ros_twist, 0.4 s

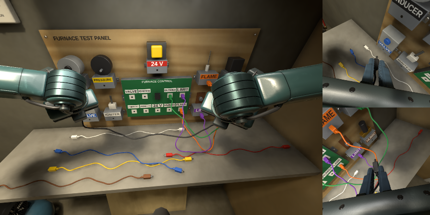R 427 -190 226, 62 -35 -70, -55 -83 -8, 12. L 460 280 214, 54 46 -71, 64 -77 -1, 12. Base. Head 0 35. Camera 117 0 480, 81 0 -58, 0 -100 0

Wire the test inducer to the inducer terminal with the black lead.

right_twist: {linear: {x: 0.039, y: 0.080, z: 0.079}, angular: {x: -0.06, y: 0.03, z: 0.44}}
right_gripper: {position: 0.000}
left_twist: {linear: {x: 0.032, y: 0.048, z: 0.073}, angular: {x: -0.01, y: 0.03, z: -0.67}}
left_gripper: {position: 0.000}
cmd_vel: {linear: {x: 0.000, y: 0.000}, angular: {z: 0.000}}
head: {pan: 0.00, tilt: 0.00}
